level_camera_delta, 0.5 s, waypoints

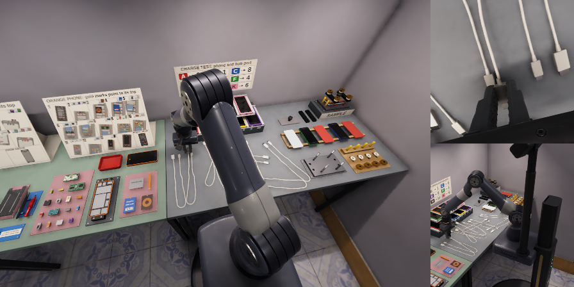R -137 703 502, 0 100 -1, -99 0 -16, 15. Base. Head -11 52. Camera 735, 0 79 61, 100 0 0

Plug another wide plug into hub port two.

R544496547500496500485 B500500500 E500500
